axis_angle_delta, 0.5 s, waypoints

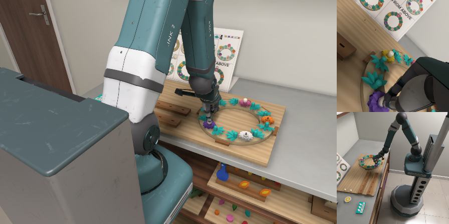R 498 19 74, 2 0 -100, 100 1 2, 0, tips 13 41 124, 17 50 125, 7 44 68. Base. Camera -195 -259 595, 69 46 -56, 54 -84 -3

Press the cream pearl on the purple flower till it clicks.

position: 0.7 2.7 1.4; rotation: 0.13 0.27 0.95 3.5; gripper: 1.5; thumb: 0.1 -1.5 0.0; index: -0.2 1.8 0.0; middle: -0.1 0.0 0.7
base: 0.0 0.0 0.0
